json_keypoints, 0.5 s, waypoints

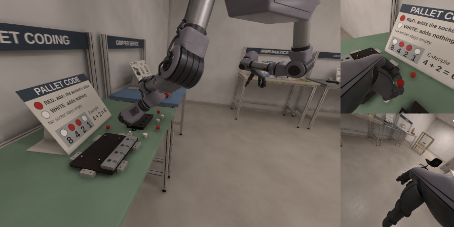R 330 -512 1060, 12 -3 -99, -31 -95 -1, 96, tips 15 -12 123, 26 105 124, 5 106 125, -16 106 122, -40 102 103. L 330 445 934, 65 12 -75, 30 -95 12, 8, tips 14 -29 124, 21 -59 125, 5 -45 63, -12 -43 56, -28 -40 51. Base. Camera -431 597 1301, 81 -44 -39, -46 -89 6
{"right": {"points": [315.5, -507.4, 1179.2, 348.3, -456.4, 1060.5, 312.4, -566.7, 1059.8], "thumb": [15.0, -12.0, 123.1], "index": [25.9, 105.4, 124.4], "middle": [5.0, 106.3, 125.3], "ring": [-16.1, 106.2, 121.7], "little": [-39.7, 102.0, 103.2]}, "left": {"points": [251.7, 431.1, 1023.8, 334.3, 431.8, 935.6, 325.8, 458.3, 932.3], "thumb": [14.0, -28.8, 123.9], "index": [21.5, -58.7, 125.2], "middle": [5.0, -44.9, 62.9], "ring": [-11.8, -43.1, 55.6], "little": [-27.7, -39.8, 51.4]}, "base": [0.0, 0.0, 0.000]}

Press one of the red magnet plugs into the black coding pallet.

{"right": {"points": [315.3, -507.2, 1179.1, 348.2, -456.4, 1060.4, 312.3, -566.7, 1059.9]}, "left": {"points": [154.7, 430.3, 1011.5, 233.2, 447.9, 921.8, 223.6, 465.2, 919.0], "thumb": [18.5, -48.1, 117.9], "index": [19.5, -39.6, 117.0], "middle": [5.0, -44.5, 63.2], "ring": [-11.6, -43.2, 55.6], "little": [-27.5, -39.9, 51.3]}}
